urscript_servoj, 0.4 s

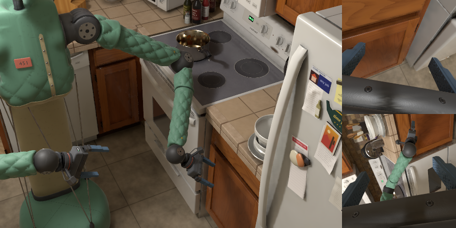R joints 72 41 -85 116 104 -29 56, 657 95 1137, -1 90 -43, 0 -43 -90, 110. L joints 7 60 -40 105 -3 -83 -78, 629 613 791, 40 70 -59, 84 -54 -8, 110. Torso joints 831. Camera 1837 -197 2368, -69 34 -64, 44 90 0
servoj([1.2514, 0.7100, -1.4900, 2.0236, 1.8154, -0.5057, 0.9817]) # right
rq_move(1) # right
servoj([0.1289, 1.0531, -0.6983, 1.8289, -0.0598, -1.4404, -1.3612]) # left
rq_move(0) # left
set_torso([0.831])

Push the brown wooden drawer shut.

halt
